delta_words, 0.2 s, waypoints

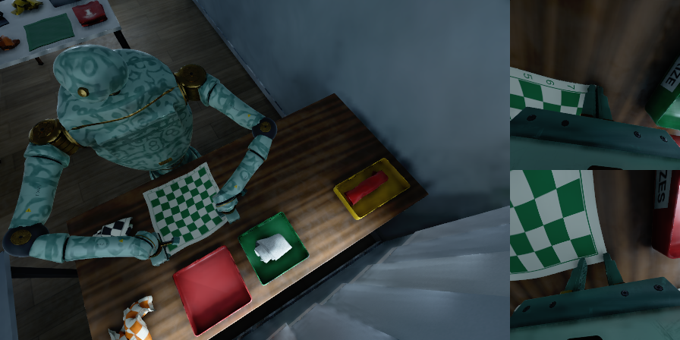R -368 986 91, 0 100 0, 49 0 -87, 31. L -111 991 245, -1 100 -1, 51 0 -86, 2. Base. Camera 1005, 0 91 42, 100 0 0

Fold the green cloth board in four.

R down 3 tipaway 0 L right 1 down 2 tipaway 0 open 1 B500500500
